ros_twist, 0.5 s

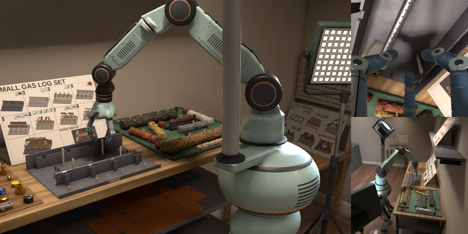R 429 352 91, 6 0 -100, 100 1 6, 41, tips 0 -28 146, 25 14 147, -25 14 147. Base. Camera -848 1095 636, 73 -62 -30, -64 -77 3

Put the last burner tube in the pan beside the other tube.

twist: {linear: {x: 0.166, y: -0.215, z: 0.057}, angular: {x: 0.00, y: -0.13, z: -0.01}}
gripper: {position: 0.040}
thumb: {thumb_x: 0.000, thumb_y: 0.000, thumb_z: 0.000}
index: {index_x: 0.000, index_y: 0.000, index_z: 0.000}
middle: {middle_x: 0.000, middle_y: 0.000, middle_z: 0.000}
cmd_vel: {linear: {x: 0.000, y: 0.000}, angular: {z: 0.000}}
